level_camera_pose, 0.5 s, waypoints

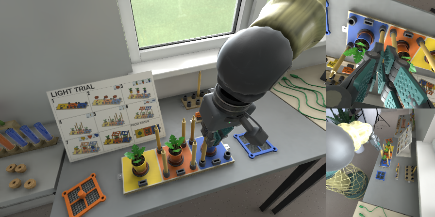R 95 325 258, -6 97 25, -97 0 -25, 5. Base. Camera 517, -5 66 75, 100 8 0
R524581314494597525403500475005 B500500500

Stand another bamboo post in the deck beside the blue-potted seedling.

R524587315494597525403501475000
